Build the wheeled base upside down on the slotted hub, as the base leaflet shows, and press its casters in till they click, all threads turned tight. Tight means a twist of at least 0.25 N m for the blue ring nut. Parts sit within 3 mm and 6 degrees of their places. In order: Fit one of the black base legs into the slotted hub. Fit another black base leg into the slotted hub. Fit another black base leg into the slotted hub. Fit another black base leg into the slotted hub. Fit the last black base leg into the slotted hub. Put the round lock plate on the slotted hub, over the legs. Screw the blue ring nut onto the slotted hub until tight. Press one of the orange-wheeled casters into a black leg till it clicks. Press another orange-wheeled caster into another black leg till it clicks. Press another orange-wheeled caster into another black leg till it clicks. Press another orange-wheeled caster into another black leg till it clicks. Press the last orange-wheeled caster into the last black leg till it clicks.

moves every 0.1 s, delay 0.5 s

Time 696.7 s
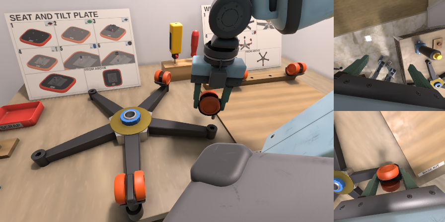C541 R533569333500600499599500487057e603489311 L396525229500600500521500598110e406505160 E448540

R499503495
R499502495
R499502495
R499502495
R499503495
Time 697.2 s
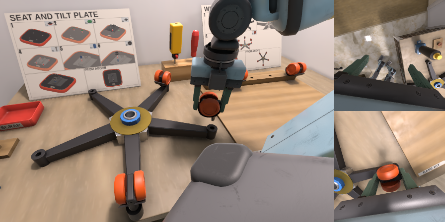C541 R533570331500600500599500487057e602489311 L396525229500600500521500598110e406505160 E448540

R499503495
R499503497
R499503499
R499504500
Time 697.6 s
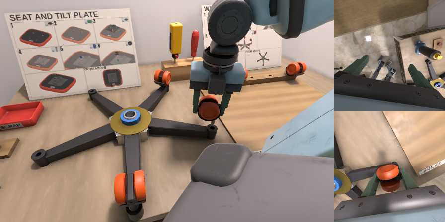C541 R532571329500600500599500487057e602488311 L396525229500600500521500598110e406505160 E448540

R500505500
R500506500
R500506500
R500505500
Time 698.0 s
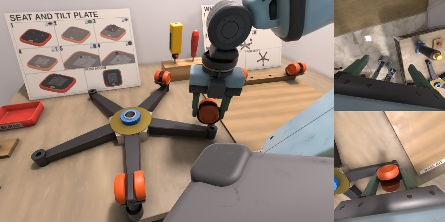C541 R532573328500600500599500487057e601488312 L396525229500600500521500598110e406505160 E448540

R500505500
R500505500
R500506500
R500506500
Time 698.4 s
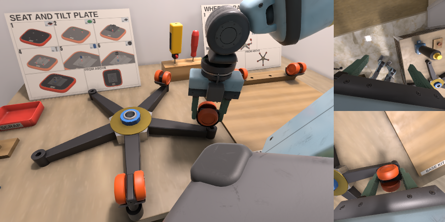C541 R532575328500600500599500487057e600488313 L396525229500600500521500598110e406505160 E448540

R500505500
R500506500
R500509500500500500500
R500511500
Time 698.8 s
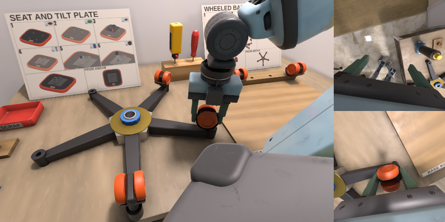C541 R532578327500600500599500487057e600489314 L396525229500600500521500598110e406505160 E448540

R500513500
R500515500
R500500501500500500500
hold
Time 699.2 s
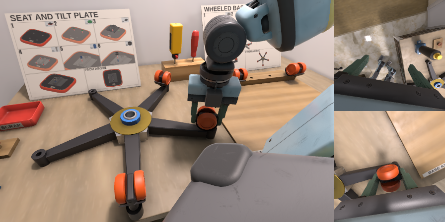C541 R532578328501600501599499487057e598488315 L396525229500600500521500598110e406505161 E448540

hold
hold
R499501500500500500500
hold
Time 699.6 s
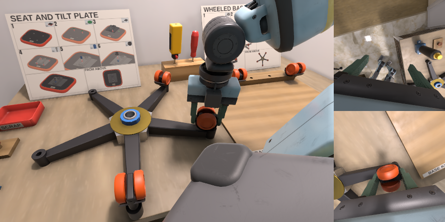C541 R532578328501600501599499487057e599488315 L396526229500600500521500598110e406505160 E448540

hold
R500499499
R500497499
hold
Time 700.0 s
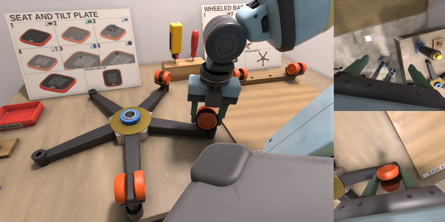C541 R532578328501600501599499487057e599489314 L396525229500600500521500598110e406505160 E448540

R499497500
hold
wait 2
R500499500500500502519
hold
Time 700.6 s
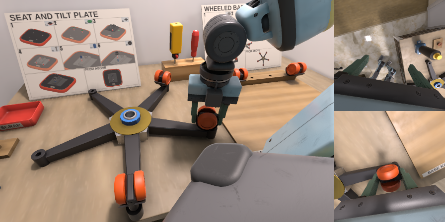C541 R532578327502600501599498487057e599488314 L396525229500600500521500598110e406505160 E448540

R500499500500500501500
hold
R499497500
R499487499
R502475500e512501490
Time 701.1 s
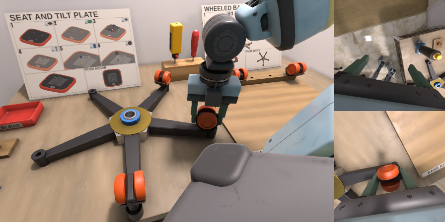C541 R532578327501600500599499487067e599488314 L396525229500600500521500598110e406505160 E448540

R510463504500503500500e523509488
R521461509499507500500
R539473517500513500500
R553488521500517500500e539521470
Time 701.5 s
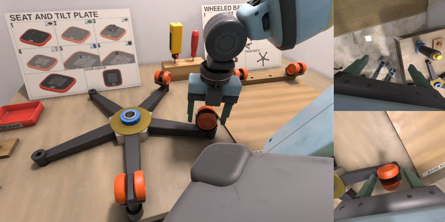C541 R532576327501600500599499487076e600488313 L396525229500600500521500598110e406505160 E448540

R561497522500520500500e541532473
R563501521500521500500e537534474
R564502517500521499500e531532472
R563502514500520499500e525526470
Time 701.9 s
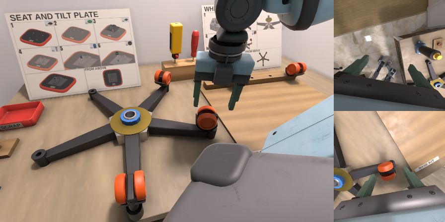C541 R538562330501600500598499480076e611491304 L396525229500600500521500598110e406505160 E448540

R564501511500521499500e521525470
R565501509500521499500e516518469
R566502506500521499500e510509468
R566501502500521499500e509514471
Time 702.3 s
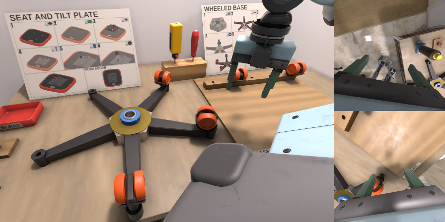C541 R563560340500600500588500453076e627506292 L396525229500600500521500598110e406505160 E448540

R566501499500521499500e509518474
R564501497500520499500e506512477
R561500495500519499500e506516481
R556501492500517499500e507526487
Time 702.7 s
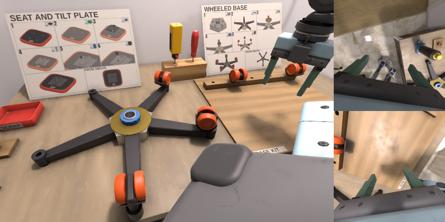C541 R590561344499600499570500429076e634514279 L396526229500600500521500598110e406505160 E448540

R547502492500515499500e506527492
R537501493500512499500e504521496
R526500495500508499500e503516498
R516500497500505499500e502510499
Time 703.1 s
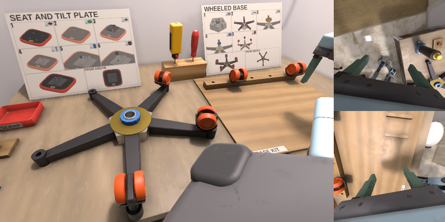C541 R618561344499600499546499411076e638521270 L396526229500600500521500598110e406505160 E448540

R508500499
hold
hold
hold
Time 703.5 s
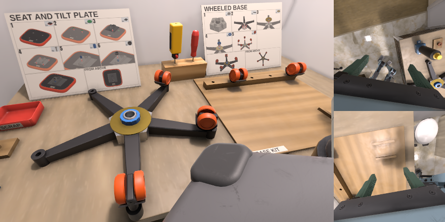C541 R636562341499600499527500404076e640531267 L396525229500600500521500598110e406505160 E448540

B501500506
B503501519
B505502535
B508502550
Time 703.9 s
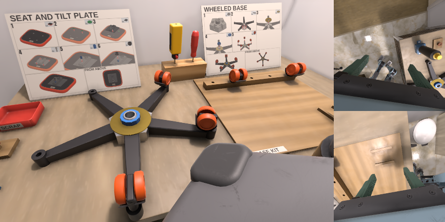C541 R639562341500600499524499403076e640532267 L396526229500600500521500598110e406505160 E448540

B509503561
B510503568
B510503568
B510503564
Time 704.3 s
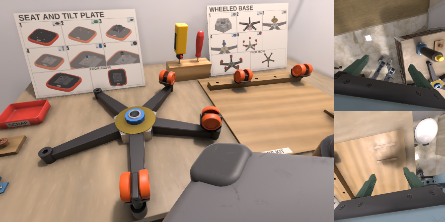C541 R639562341500600499524499403076e640532268 L396526229500600500521500598110e406505160 E448540

B509503555
B507502543
B504501528
B500500511
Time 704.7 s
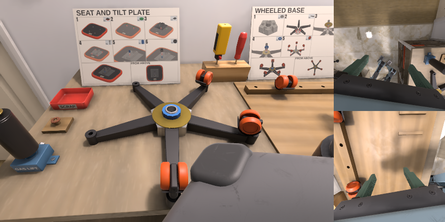C541 R639562341500600499524499403076e640532268 L396526229500600500521500598110e406505160 E448540

B491494501
B479486498
B467478500
B460474500
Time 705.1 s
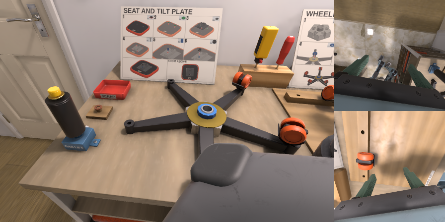C541 R639562341500600499524499403076e640532267 L396526229500600500521500598110e406505160 E448540

B459473500
B464476500
B475483501
B489493501
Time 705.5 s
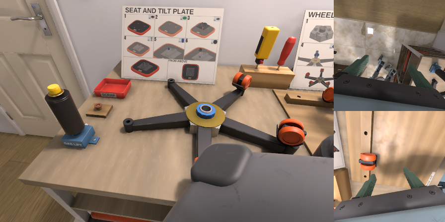C541 R639562340500600499524499403076e641532267 L396526229501600500521500598110e407505160 E448540

hold
hold
hold
hold
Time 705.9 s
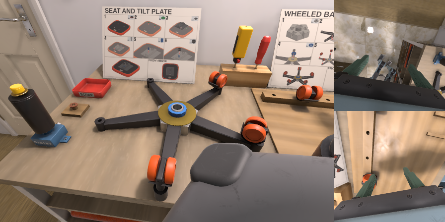C541 R639562341500600499524499403076e639532268 L396525229500600500521500598110e405505160 E448540

hold
hold
hold
hold
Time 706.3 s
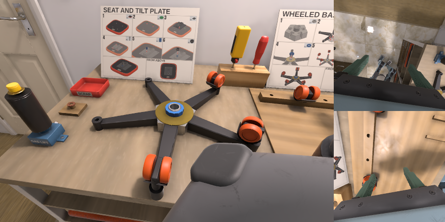C541 R639562341500600499524499403076e640532267 L396526229500600500521500598110e406505160 E448540

hold
R509500501500502500500
R520500503501505500500
R532500505502509500500
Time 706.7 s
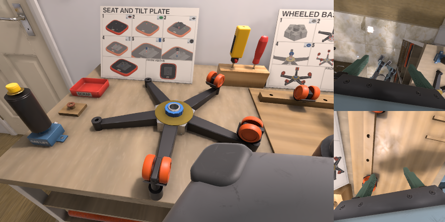C541 R639562341500600499524499403076e640532267 L396526229500600500521500598110e406505160 E448540

R542500506503512501500
R551500507503514500500
R555500508503514500500
R553501508503514500500
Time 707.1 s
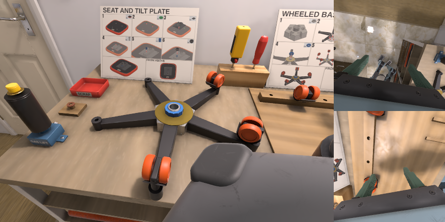C541 R643562341500600500521500402076e640532268 L396526229500600500521500598110e406505160 E448540

R548502508503513499500
R540505506502511499500
R531507505502508499500
R521508504501506499500
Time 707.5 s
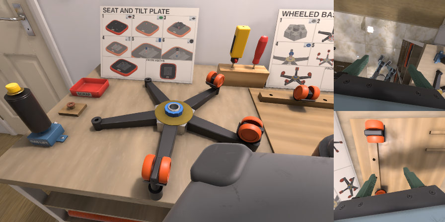C541 R663562344499600504502504400076e640530273 L396526229500600500521500598110e406505160 E448540

R513507503501504499500
R506505501
hold
hold
